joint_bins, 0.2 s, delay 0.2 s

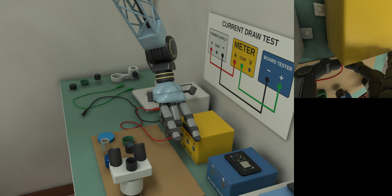R joints 26 59 12 89 130 -51 -40, 695 -331 805, -22 -39 -89, -45 -77 45, 6, tips 0 -17 158, 30 118 162, 0 12 161, -30 128 154. Torso joints 549. Camera 102 -793 1321, 64 62 -45, 69 -72 -1

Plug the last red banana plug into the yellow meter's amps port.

128 128 128 128 128 128 128 40 128 130 128 128 129 127 128 128 128 128 128 128 128
